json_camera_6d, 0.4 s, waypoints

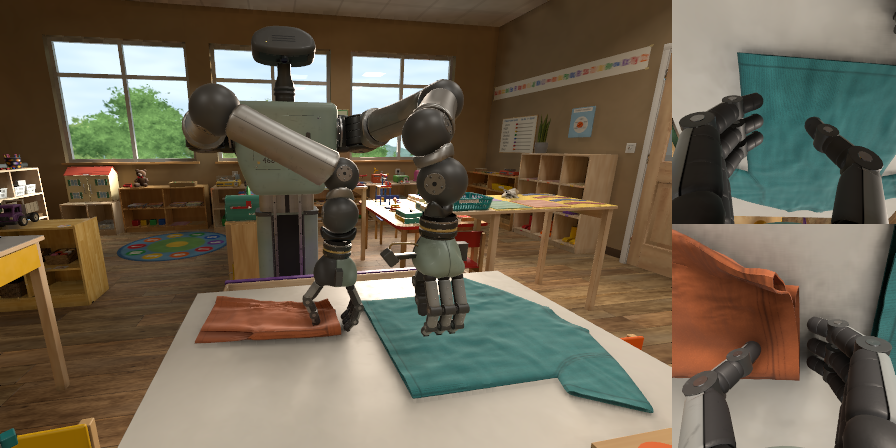R -10 207 718, -7 97 22, 99 4 14, 48, tips 0 -34 145, 23 32 146, 0 32 146, -23 32 146. L 165 160 568, 0 97 24, -18 -24 95, 43, tips 0 31 145, 23 -30 146, 0 -29 147, -23 -29 147. Base. Camera 1167, 0 -97 -23
{"right": {"position": [-0.010, 0.207, 0.718], "rotation": [-0.128, -0.229, 0.965, 0.989, 0.044, 0.142], "gripper": 0.048, "thumb": [0.000, -0.034, 0.145], "index": [0.023, 0.032, 0.146], "middle": [0.000, 0.032, 0.146], "ring": [-0.023, 0.032, 0.146]}, "left": {"position": [0.165, 0.160, 0.568], "rotation": [-0.984, 0.042, -0.174, -0.179, -0.240, 0.954], "gripper": 0.043, "thumb": [0.000, 0.031, 0.145], "index": [0.023, -0.030, 0.146], "middle": [0.000, -0.029, 0.147], "ring": [-0.023, -0.029, 0.147]}, "base": [0.000, 0.000, 0.000]}

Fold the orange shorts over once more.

{"right": {"position": [-0.015, 0.210, 0.717], "rotation": [-0.128, -0.228, 0.965, 0.988, 0.050, 0.143], "gripper": 0.022, "thumb": [0.000, -0.016, 0.141], "index": [0.023, 0.021, 0.145], "middle": [0.000, 0.022, 0.145], "ring": [-0.023, 0.022, 0.145]}, "left": {"position": [0.165, 0.160, 0.567], "rotation": [-0.984, 0.042, -0.174, -0.179, -0.240, 0.954], "gripper": 0.043, "thumb": [0.000, 0.032, 0.145], "index": [0.023, -0.029, 0.146], "middle": [0.000, -0.029, 0.146], "ring": [-0.023, -0.029, 0.147]}, "base": [0.000, 0.000, 0.000]}
